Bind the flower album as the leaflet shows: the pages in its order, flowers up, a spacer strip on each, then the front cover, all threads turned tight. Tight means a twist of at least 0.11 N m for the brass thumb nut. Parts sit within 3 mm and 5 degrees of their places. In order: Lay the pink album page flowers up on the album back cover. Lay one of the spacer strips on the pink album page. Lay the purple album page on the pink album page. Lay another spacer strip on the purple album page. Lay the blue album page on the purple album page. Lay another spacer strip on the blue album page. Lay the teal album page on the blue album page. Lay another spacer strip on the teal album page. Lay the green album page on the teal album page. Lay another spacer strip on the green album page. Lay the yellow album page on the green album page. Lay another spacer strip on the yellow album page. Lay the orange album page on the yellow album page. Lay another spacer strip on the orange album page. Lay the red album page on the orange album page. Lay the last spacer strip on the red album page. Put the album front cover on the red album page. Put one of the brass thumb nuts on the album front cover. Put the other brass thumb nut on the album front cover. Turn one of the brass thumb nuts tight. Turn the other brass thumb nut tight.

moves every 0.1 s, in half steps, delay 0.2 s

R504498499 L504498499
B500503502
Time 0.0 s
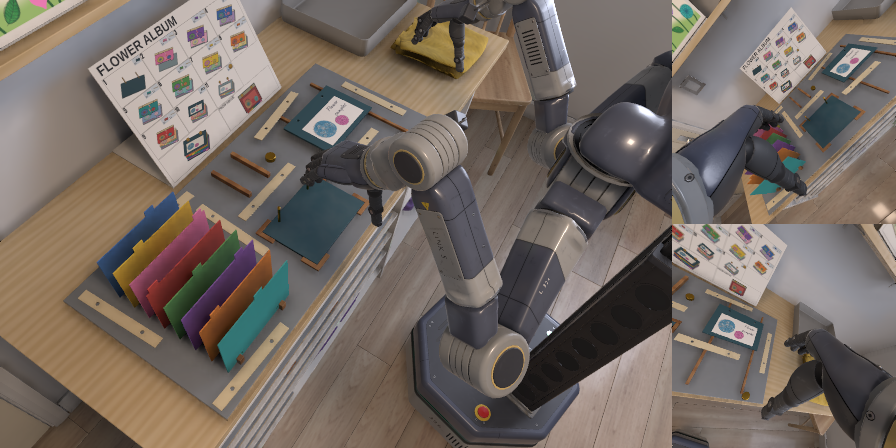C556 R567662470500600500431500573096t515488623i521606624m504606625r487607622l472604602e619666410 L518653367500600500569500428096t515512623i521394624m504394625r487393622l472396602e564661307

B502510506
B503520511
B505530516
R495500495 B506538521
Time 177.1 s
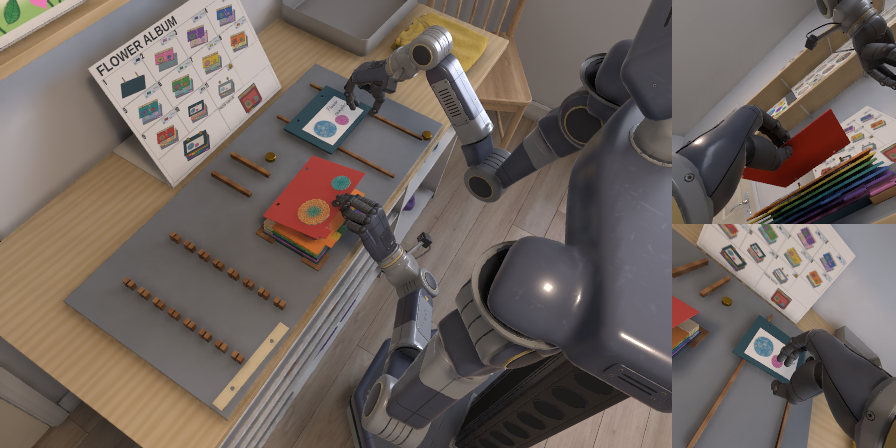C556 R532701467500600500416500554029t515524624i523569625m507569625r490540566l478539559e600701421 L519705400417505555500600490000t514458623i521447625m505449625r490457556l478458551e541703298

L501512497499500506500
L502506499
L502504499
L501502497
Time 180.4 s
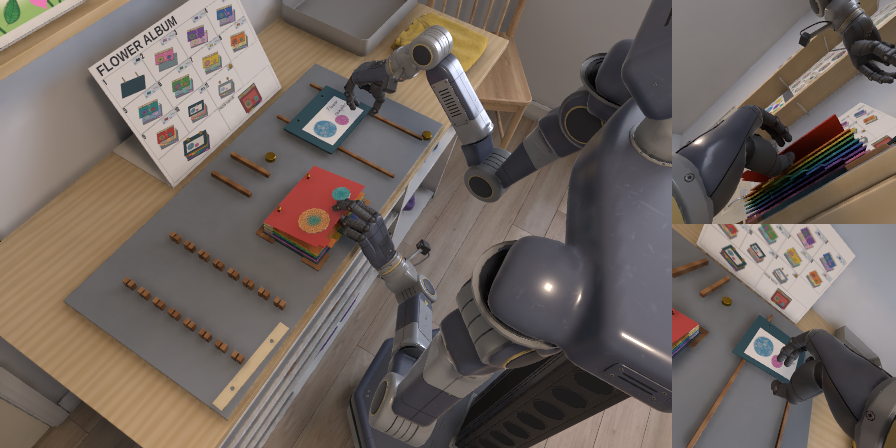C556 R532701467500600500416500554029t515524624i523569625m507569625r490540566l478539559e600701421 L519711400417508555503599490015t514469624i523439625m506439625r490459560l478460555e544704299

L513498490500498496500t501506500i500492500m500493500r500500502
L526498481t500507500m500494500r500500502
L540500473r500500502
L546496469499500498500t500504500r500500502
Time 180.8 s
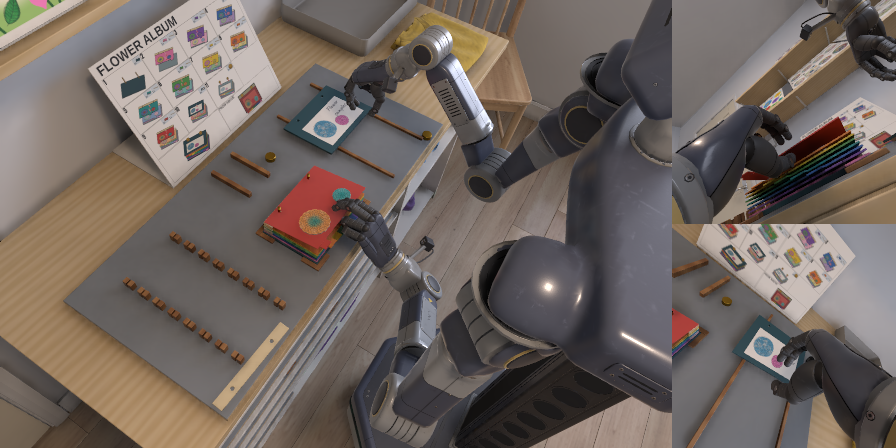C556 R532701467500600500416500554029t515524624i523569625m507569625r490540566l478539559e600701421 L520712399417513554509599490023t515472624i524434625m506434625r490459563l479461559e544704299

L528486473494500490500t500501500
L502478480490498480500t500499500
L484474486486498473500
L478470490482498471500e461482482
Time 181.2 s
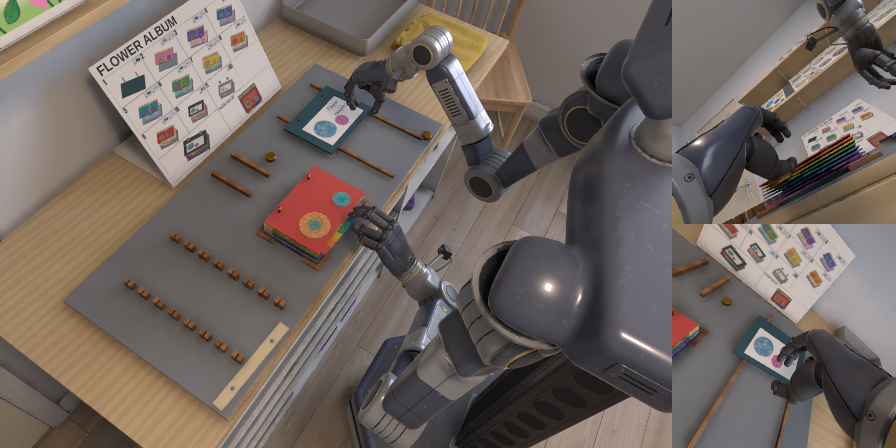C556 R532701467500600500416500554029t515524624i523569625m507569625r490540566l478539559e600701421 L528711394417517553513598488032t515477624i524430625m506431625r490459565l479461559e539702298

L476468492481498469500e464482485
L475468490483498468500e467480485
L473470486483498468500e467478485
L469472481484500470500
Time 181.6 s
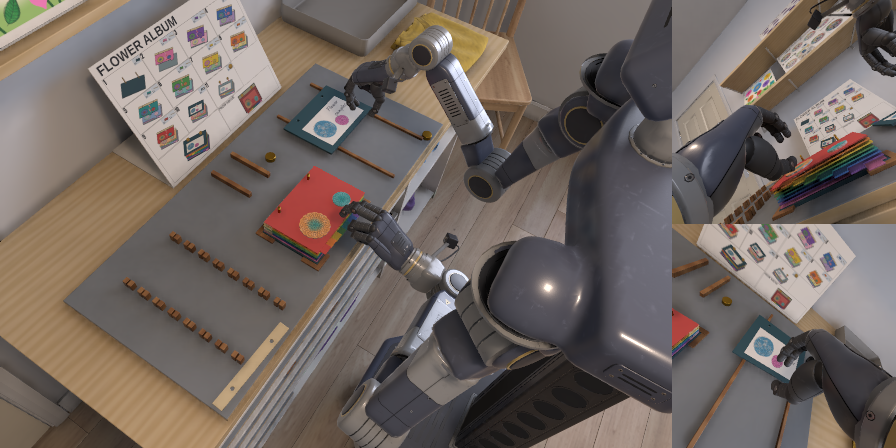C556 R532701466500600500416500554029t515524624i523569625m507569625r490540566l478539559e600702421 L523705391423542548534591476030t515476624i524430625m506431625r490459565l479461559e531699294

L466478472482500471500
L463484459481500469500
L459492446481500469500
L454498434482500471500
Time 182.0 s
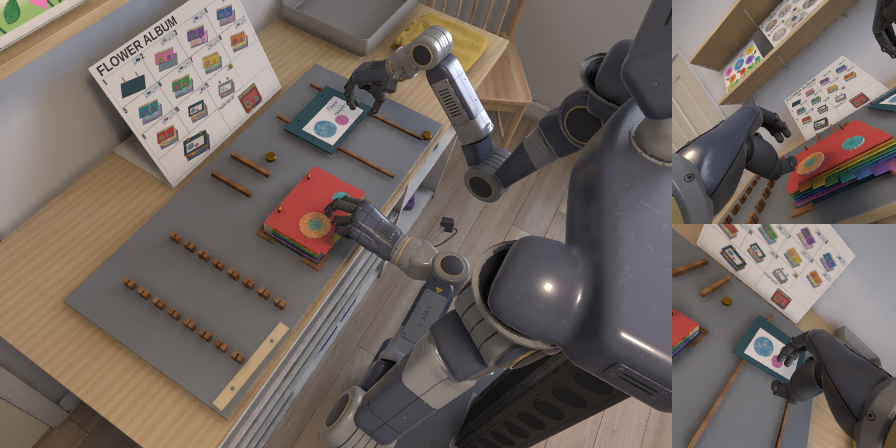C556 R532701467500600500416500554029t515524624i523569625m507569625r490540566l478539559e600701421 L517701387436565540555576464030t515476624i524430625m506431625r490459565l479461559e525694288

L451504425482502471500
L450508416479502471500e491416399
L450510413479502471500e514412397
L450512413480502472500e516396405
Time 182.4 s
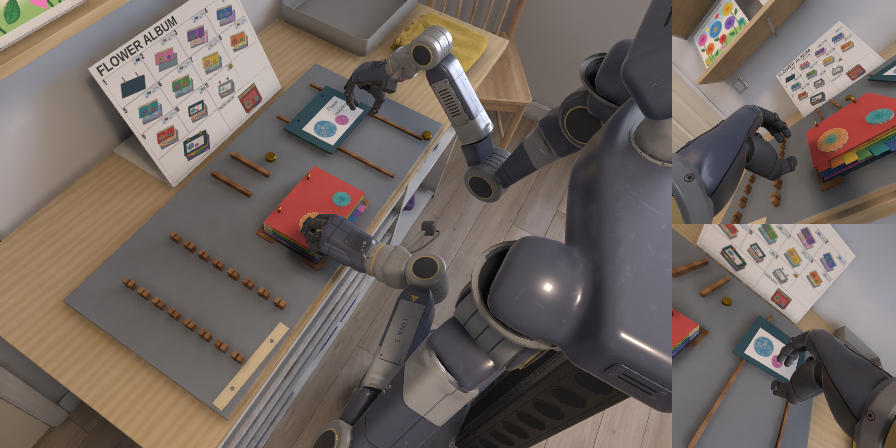C556 R532701466500600500416500554029t515524624i523569625m507569625r490540566l478539559e600701421 L507701373453583530569556454030t515476624i524430625m506431625r490459566l479461559e519681272

L450512413480502472500e510376418
L450512413482500471500e509362435
L449514411482500471500
L450516413482502471500
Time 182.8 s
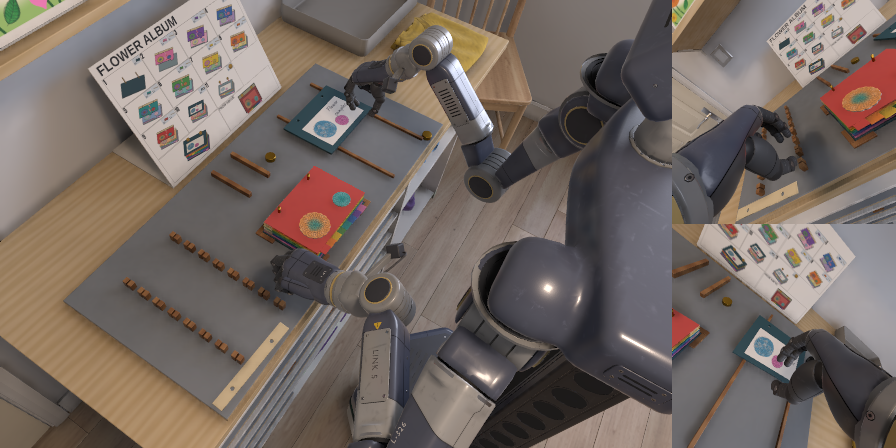C556 R532701466500600500416500554029t515524624i523569625m507569625r490540566l478539559e600701421 L496704353473595517578532446030t515476624i524430625m506431625r490459566l479461559e521657251

L455520424484502475500
L465524440487500480500
L479530463492500486500
L493530485
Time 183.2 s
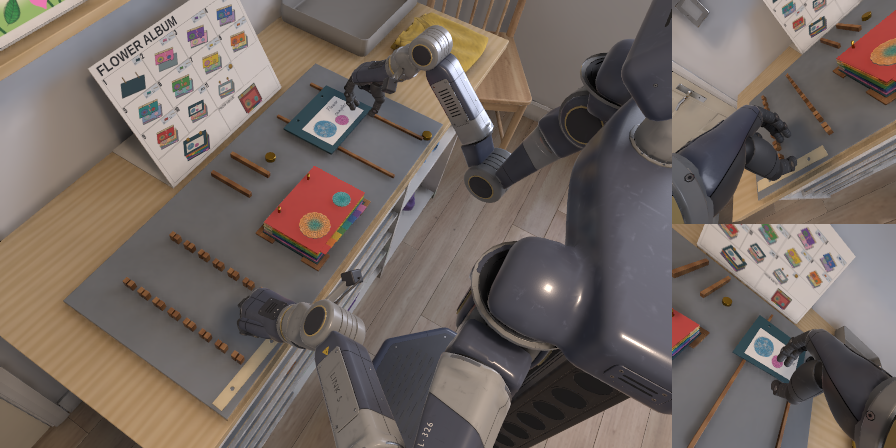C556 R532701466500600500416500554029t515524624i523569625m507569625r490540566l478539559e600701421 L486708334494600504581507442030t515476624i524430625m506431625r490459566l479461559e523627245

L501518497
L503506498
hold
hold
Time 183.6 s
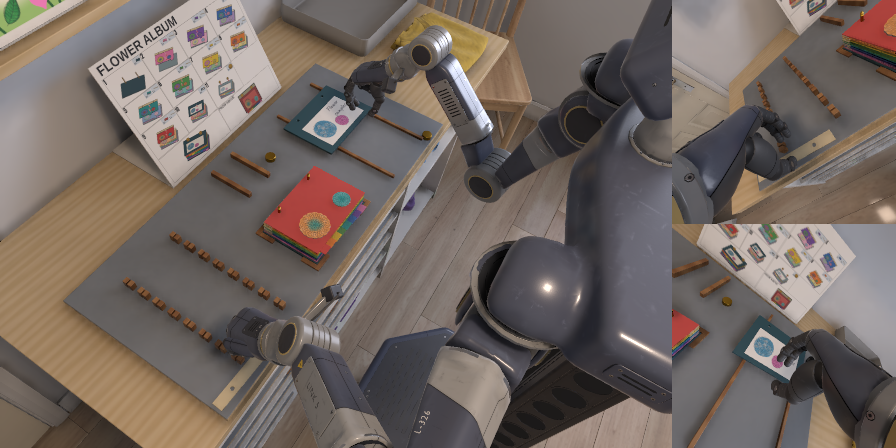C556 R532701466500600500416500554029t515524624i523569625m507569625r490540566l478539559e600701421 L483714329500600501582500442030t515476624i524430625m506431625r490459566l479461559e521623247

hold
hold
L504498502
hold
hold
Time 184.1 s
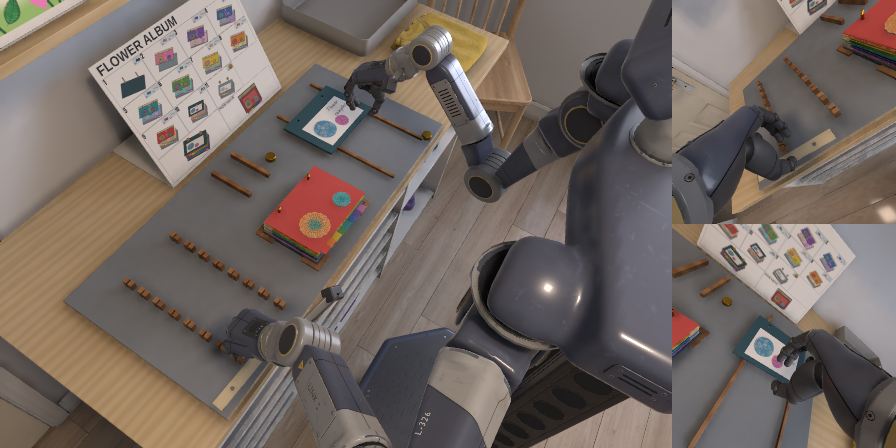C556 R532701466500600500416500554029t515524624i523569625m507569625r490540566l478539559e600701421 L483714329500600500582500442030t515476624i524430625m506431625r490459566l479461559e521624247

L501498502
hold
hold
L502512499
L503526501e496530500
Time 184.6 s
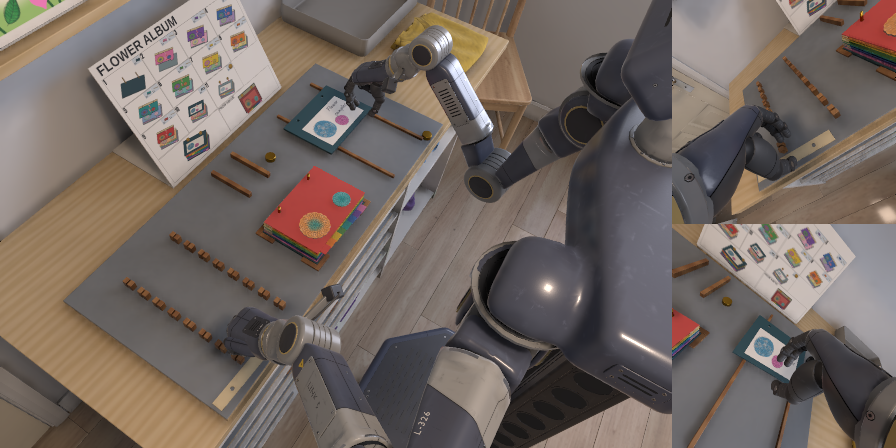C556 R532701466500600500416500554029t515524624i523569625m507569625r490540566l478539559e600701421 L483714329500600501582500442030t515476624i524430625m506431625r490459566l479461559e521624247

L503534501e494534501
L503538501
L503534501
L504526500
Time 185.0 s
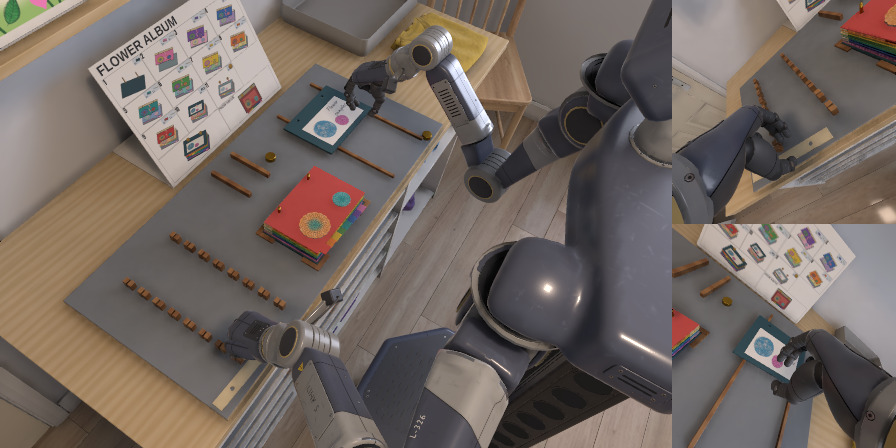C556 R532701466500600500416500554029t515524624i523569625m507569625r490540566l478539559e600701421 L483719329500600500582500442030t515476624i524430625m506431625r490459566l479461559e521629247

L502514499
hold
hold
Lt500496500i500503500m500504500
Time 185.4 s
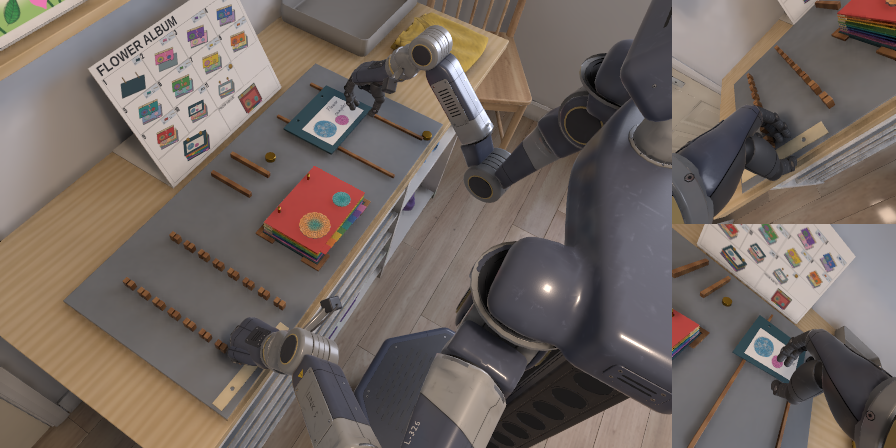C556 R532701466500600500416500554029t515524624i523569625m507569625r490540566l478539559e600701421 L483725329500600501582500442030t515476624i524430625m506431625r490459566l479461559e521636246

Lt500495500i500504500
Lm500505500
Lt500496500i500504500m500505500
Lt500496500i500504500m500505500
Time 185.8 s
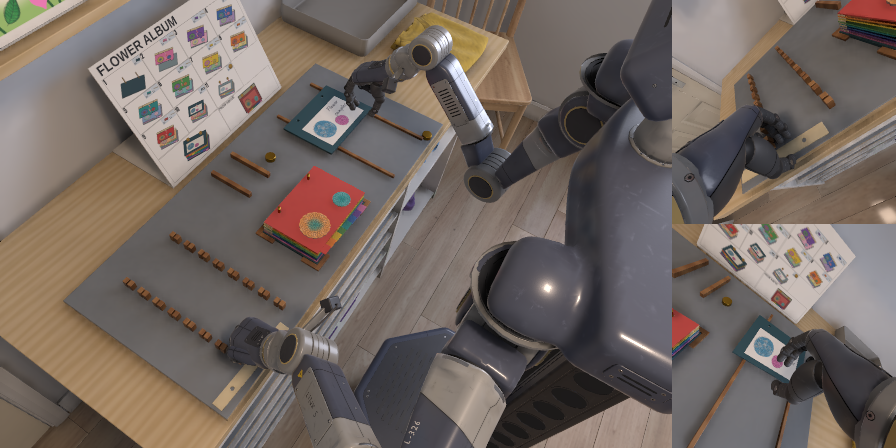C556 R532701466500600500416500554029t515524624i523569625m507569625r490540566l478539559e600701421 L483725329500600500582500442023t515472624i524434625m506434625r490459566l479461559e521636246

Lt500496500i500504500m500505500
Lt500495500i500504500m500505500
Lt500495500i500504500m500505500
Lt500499499i500504500m500500499
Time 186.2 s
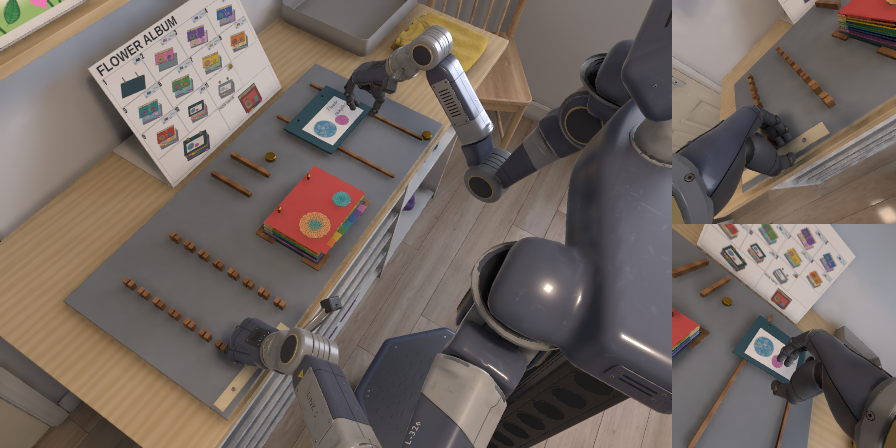C556 R532701466500600500416500554029t515524624i523569625m507569625r490540566l478539559e600701421 L483725329500600500582500442016t515470625i524438625m506439625r490459566l479461559e521635246

Li500504500m500499499
Li500504500
Lt500499500i500505500
Li500506500
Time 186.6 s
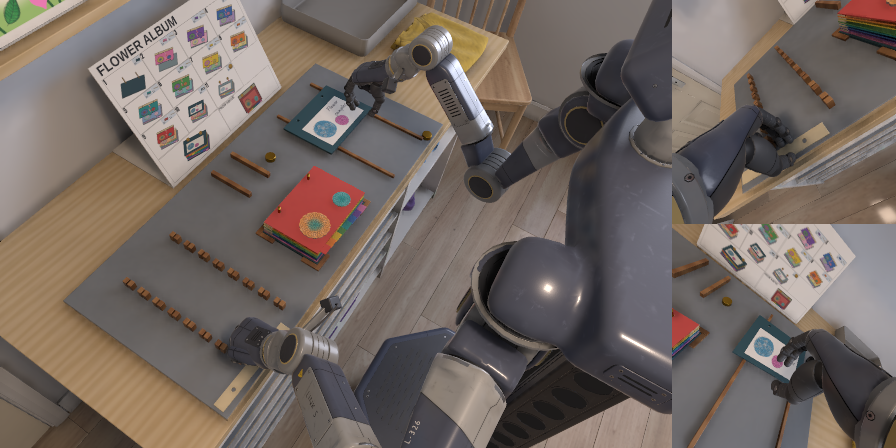C556 R532701466500600500416500554029t515524624i523569625m507569625r490540566l478539559e600701421 L483725329500600500582500442014t515469624i524442625m506440625r490459566l479461559e521635247

Li500506499
Lt500495499i499503499m500502500
Lt501491498i499503498m500504499r500500497l500499498
Ll501500497
